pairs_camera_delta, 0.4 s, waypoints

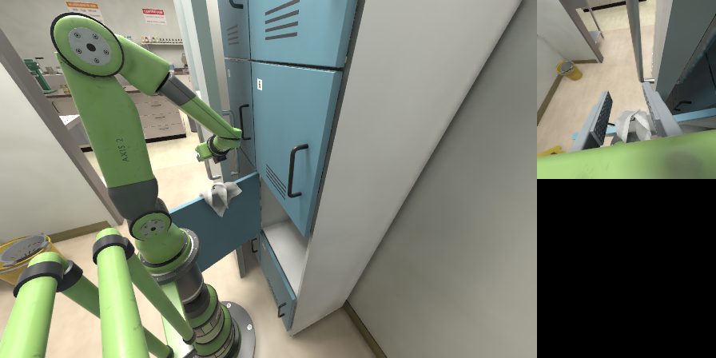R -229 -85 665, -54 11 84, 75 -38 53, 50. Camera 1403, 0 -82 -58

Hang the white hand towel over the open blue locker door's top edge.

done
